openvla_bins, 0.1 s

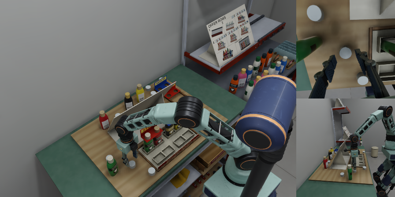R -89 317 1343, 6 71 70, 62 -58 53, 53. Base. Camera 1239, -6 -71 -70

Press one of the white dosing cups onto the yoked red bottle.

129 133 133 127 128 128 98 128 128 128
